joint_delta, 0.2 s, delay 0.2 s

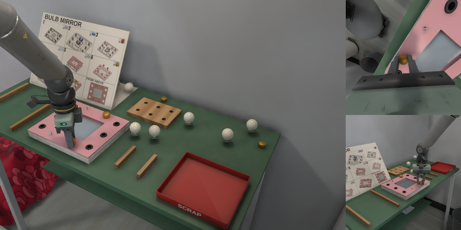R joints -19 23 -6 122 4 35 62, 447 95 45, 0 0 -100, 79 61 0, 24. Torso joints 415. Base. Camera -82 -535 702, 72 37 -58, 48 -88 3

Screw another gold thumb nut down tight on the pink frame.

R387510367498593509964488
